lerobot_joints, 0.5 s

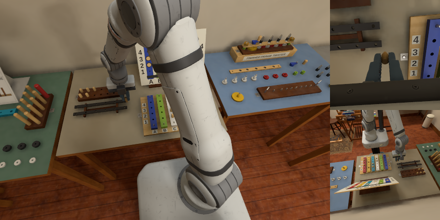R joints -30 27 113 0 39 30, 478 243 84, 1 1 -100, 0 -100 -1, 13. Torso joints 468. Base. Camera -7 138 675, 55 -9 -83, -16 -99 0
{"j1.pos": -30.0, "j2.pos": 26.8, "j3.pos": 113.2, "j4.pos": 0.5, "j5.pos": 39.3, "j6.pos": 29.6, "grip.pos": 11, "t1.pos": 468.2, "forward.pos": 0.0, "left.pos": 0.0, "turn_left.pos": 0.0}

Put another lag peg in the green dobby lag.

{"j1.pos": -21.1, "j2.pos": 16.4, "j3.pos": 131.4, "j4.pos": 0.4, "j5.pos": 31.8, "j6.pos": 20.7, "grip.pos": 0, "t1.pos": 468.2, "forward.pos": -0.2, "left.pos": 0.0, "turn_left.pos": 0.0}
